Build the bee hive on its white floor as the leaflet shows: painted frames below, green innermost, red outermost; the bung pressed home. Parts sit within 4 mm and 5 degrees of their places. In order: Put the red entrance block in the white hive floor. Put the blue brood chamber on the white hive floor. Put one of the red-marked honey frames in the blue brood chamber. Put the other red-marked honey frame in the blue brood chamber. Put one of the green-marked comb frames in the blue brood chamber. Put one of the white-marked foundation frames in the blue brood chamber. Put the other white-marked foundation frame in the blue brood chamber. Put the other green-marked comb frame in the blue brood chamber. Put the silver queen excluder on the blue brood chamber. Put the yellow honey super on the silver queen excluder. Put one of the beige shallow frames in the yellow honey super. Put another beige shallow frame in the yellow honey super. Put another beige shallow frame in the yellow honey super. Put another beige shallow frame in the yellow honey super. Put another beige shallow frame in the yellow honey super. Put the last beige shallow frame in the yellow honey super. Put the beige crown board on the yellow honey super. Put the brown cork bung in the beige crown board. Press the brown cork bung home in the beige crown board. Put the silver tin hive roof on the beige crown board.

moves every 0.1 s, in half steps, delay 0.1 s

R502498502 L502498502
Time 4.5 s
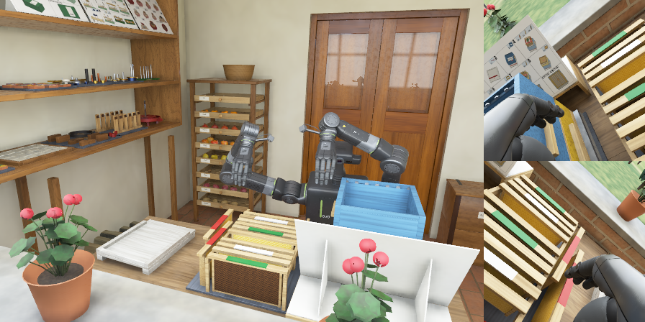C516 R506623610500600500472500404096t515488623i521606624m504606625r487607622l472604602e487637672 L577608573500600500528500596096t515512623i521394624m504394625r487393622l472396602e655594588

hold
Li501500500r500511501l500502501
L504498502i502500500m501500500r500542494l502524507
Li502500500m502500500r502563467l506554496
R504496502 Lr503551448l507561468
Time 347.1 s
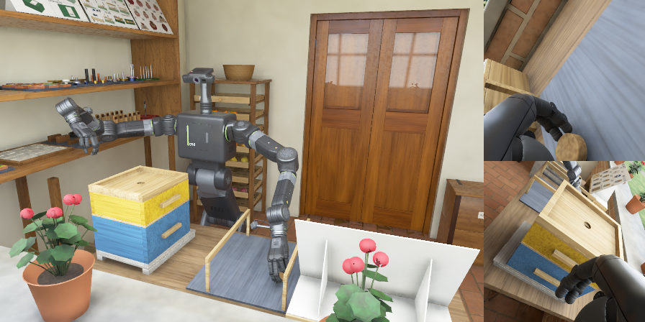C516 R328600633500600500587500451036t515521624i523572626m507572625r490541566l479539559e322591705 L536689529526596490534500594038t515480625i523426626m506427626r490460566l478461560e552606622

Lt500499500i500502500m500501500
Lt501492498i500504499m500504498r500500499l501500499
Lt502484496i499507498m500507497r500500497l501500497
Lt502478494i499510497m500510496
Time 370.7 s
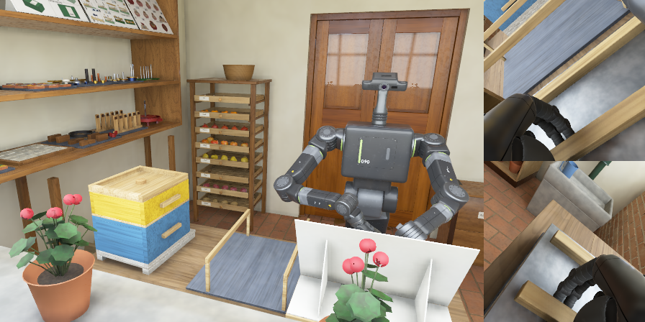C516 R626679552500600500594500466020t515528625i524562626m507563625r490541566l479539559e552636615 L611679510500600501594500466023t516473624i524435625m506435625r490460566l478461559e691619547

Ri499498499m500495500 Lt499496500i500499500m500499500
Rt501513497i498493498m499496498
Rt503534487i497484494m499488494r500500497l500500498 Lt499500500i499502500m500501500
Rt507549474i496475489m498480488 Lt502482494i498513496m500512495r500500499l501500499
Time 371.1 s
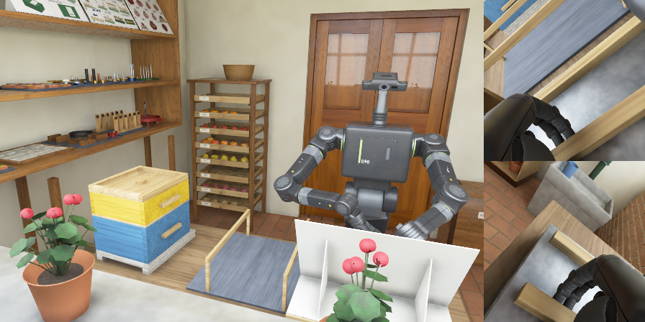C516 R626679552499600500594500466017t515528624i524560626m506560625r490541565l479539559e552636615 L611679510501600501594500466020t515471624i524435626m506435625r490460566l478461559e691619546

Rt508551469i495473486m499477486r500500497l501500497 Lt505464483i496523491m499522490r500500497l501500497
Rt508551469i495471486m497476486r500500497 Lt507452471i496528487m499526485
R502494502l501501498 L502492502i496526488m499524487r500500497
R502484500r500500497l500500498 L502482500i497527488m500524487r500500497l501499498
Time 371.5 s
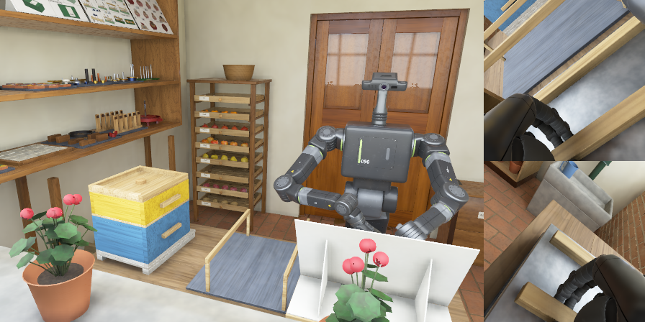C516 R626679553500600500594500466015t514530624i523559626m505560625r490540562l479539556e551636615 L611679510501600501594500466015t514468624i522438625m505438625r490460563l479461556e691619547

R502464500r500500497l500500498 L500462502m500525486l501499498e511480491
R502438500 L500436502r500500497l500499498e517468486
R502414502r500501497l500501498 L500414504
R502396502e487456473 L503396506t507453471r500499497l500500498
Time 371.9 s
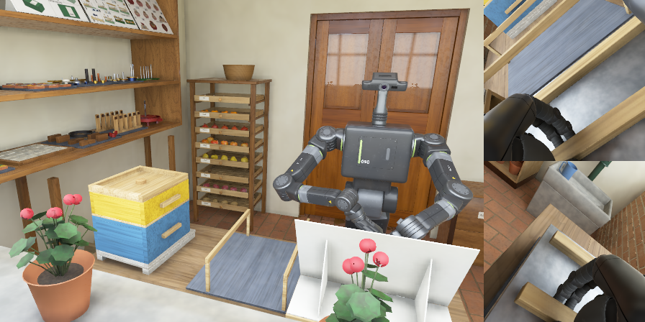C516 R626670552500600500594500466015t514530624i523559626m505560625r490541559l479540553e550633613 L611670509501600501594500466015t515469624i525439625m505439625r490460560l479459554e694615544

R502388500500500500500e487450469 L500390504
R500390500i495471485r500501498l500501499 L502390504r500499498l500499498
R500392500 L502394504500502500500
R500392500 L502392504
